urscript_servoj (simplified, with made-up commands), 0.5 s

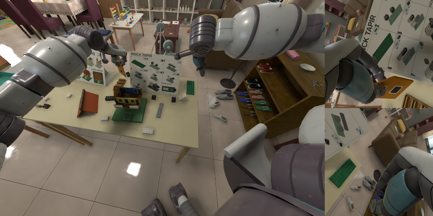R joints 133 81 -110 134 51 -105 75, 519 -476 284, -25 -35 -91, 82 -57 0, 14, tips 22 34 153, 23 82 155, 9 54 92. L joints 99 16 -73 75 65 -54 -29, 903 -118 227, 42 10 -90, -23 97 0, 0, tips 21 -49 153, 33 -69 154, 9 -68 154. Torso joints 462. Base. Head -30 55. Camera 188 -36 650, 50 -29 -82, -50 -87 0
right: servoj([2.3130, 1.4116, -1.9266, 2.3436, 0.8822, -1.8381, 1.3143])
right: rq_move(225)
right: set_thumb([0.022, 0.034, 0.153])
right: set_index([0.023, 0.082, 0.155])
right: set_middle([0.009, 0.054, 0.092])
left: servoj([1.7316, 0.2877, -1.2702, 1.3003, 1.1411, -0.9489, -0.5111])
left: rq_move(255)
left: set_thumb([0.021, -0.049, 0.153])
left: set_index([0.033, -0.069, 0.154])
left: set_middle([0.009, -0.068, 0.154])
set_torso([0.462])
set_base([0.000, 0.000, 0.0000])
set_head([-0.5246, 0.9589])

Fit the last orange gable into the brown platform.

right: servoj([2.3123, 1.4107, -1.9273, 2.3432, 0.8811, -1.8384, 1.3147])
right: set_middle([0.009, 0.054, 0.093])
left: servoj([1.7062, 0.4012, -1.2344, 1.5647, 1.3928, -1.0266, -0.8125])
left: rq_move(254)
left: set_thumb([0.023, -0.064, 0.148])
left: set_index([0.032, -0.062, 0.152])
left: set_middle([0.008, -0.060, 0.151])
